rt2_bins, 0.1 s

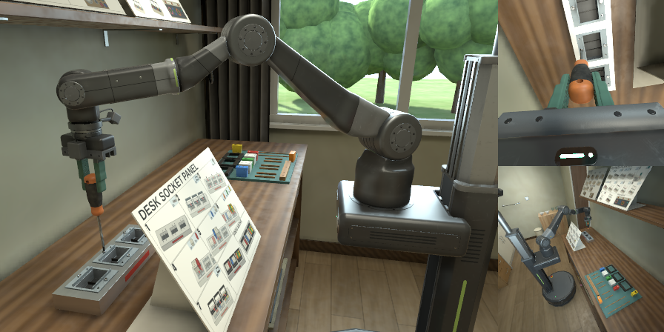R 736 269 224, 0 0 -100, -99 11 0, 31. Base. Camera 216 979 541, 20 -93 -32, -98 -21 0

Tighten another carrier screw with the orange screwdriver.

0 128 128 128 128 128 82 205 128 128 128
